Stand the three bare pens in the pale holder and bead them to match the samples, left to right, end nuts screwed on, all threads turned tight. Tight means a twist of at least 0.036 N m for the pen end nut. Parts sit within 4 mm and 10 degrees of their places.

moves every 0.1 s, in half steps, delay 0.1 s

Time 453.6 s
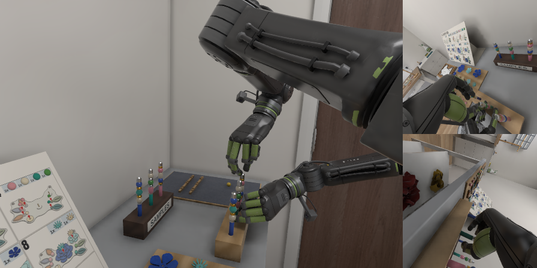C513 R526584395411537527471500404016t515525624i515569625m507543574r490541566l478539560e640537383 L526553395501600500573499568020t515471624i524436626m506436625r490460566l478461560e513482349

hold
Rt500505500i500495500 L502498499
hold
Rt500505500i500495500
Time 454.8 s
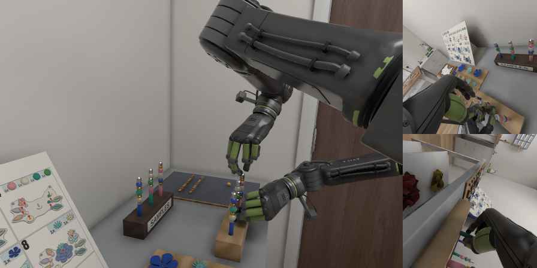C513 R526584395411537527471500404001t515535625i516557626m507543574r490541566l478539560e641537383 L526553395501600500573499568020t515471624i524436626m506436625r490460566l478461560e512483349

Rt501514495i502486494
Rm500500497r500500497l501501497
Rt501514495i502485495m500500497r500500497l501500497
Rm500500497
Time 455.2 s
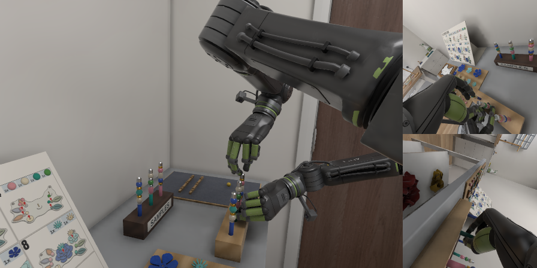C513 R526584395411537527471500404000t515536624i516556625m507543571r490541563l479540557e640537383 L526553395501600500573499568020t515471624i524436626m506436625r490460566l478461560e512483349

Rm500500497r500500497l500500498
hold
Rm500500497r500501497l500500498 L503500498
L503516500
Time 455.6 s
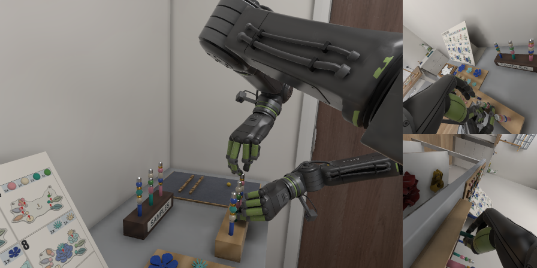C513 R526584395411537527471500404000t515536624i516556626m507543568r490540560l479540554e641537383 L526553395501600500573499568020t515471624i524436626m506436625r490460566l478461560e512483349

Rm500500497r500501497l500501498 L501532502
L500534500
Rm500501497r500501498l500501498 L502526499
L503518498
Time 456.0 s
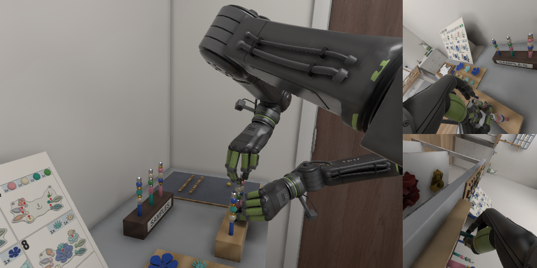C513 R526584395411537527471500404000t515536624i516556626m507544565r490542557l478541552e640537383 L526559395501600500573499568020t515471624i524436626m506436625r490460566l478461560e513486350

L503510498
L502504499
hold
hold
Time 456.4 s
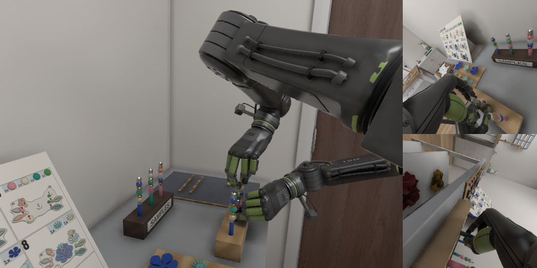C513 R526584395411537527471500404000t515536624i516556626m507545563r490542556l478541551e641537383 L525562395501600500573499568020t515471624i524436626m506436625r490460566l478461560e513487351

hold
L500496497t500495500i500506499m500504500
hold
Lt500495500i500506500m500504500
Lt500496500i500504500m500504500
Lt500496500i500504500m500504500
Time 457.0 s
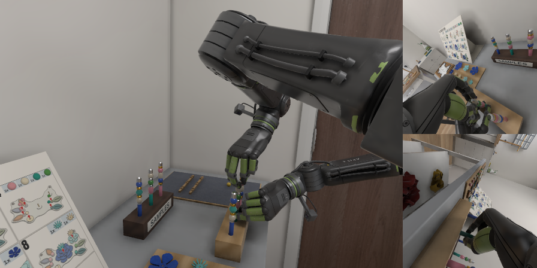C513 R526584395411537527471500404000t515536624i516556626m507545563r490542556l478541551e641537383 L525562395501600500573499568011t515466624i524441625m506439625r490460566l478461560e512487351

Lt500496500i500505500m500504500
Lt499500500i500505500m500499500
L502498499500504500500i500505500m500499500
L502498499500522500500t500495498i499501499m500503499r500500499
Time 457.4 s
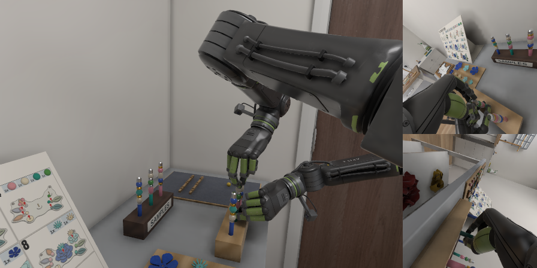C513 R526584395411537527471500404000t515536624i516556626m507545563r490542556l478541551e641537383 L525562395501600500573499568006t515464625i524445626m506442626r490460566l478461560e512487351

L502498499500546500500t501490497i499503498m500505498r500500497l501499498e496484491
L502496496500576500500t501494499i499501499m500504499
L502496496500598500500t500494499i499502499r500500497l501499497
L502496496500606500500t500493498i499503498m500504498r500500497
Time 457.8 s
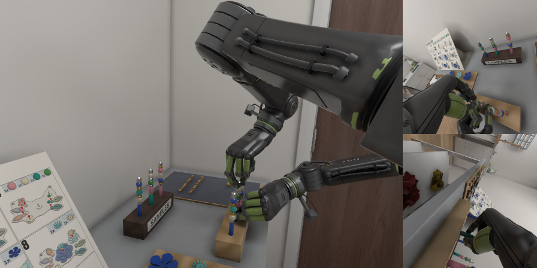C513 R526584395411537527471500404000t515536624i516556626m507545563r490542556l478541551e641537383 L525562396501600500592499539003t515463624i524446625m506442625r490460564l479461558e510484348

L502498496500606500500t500492497i499504498l500500498e443502445
L502498496500606500500t500491497m500505498r500500497l500500498e432520433
L502498496502608499500t500490497i499505499l500500498e427532420
L502496496502608499500r500499497l501499498
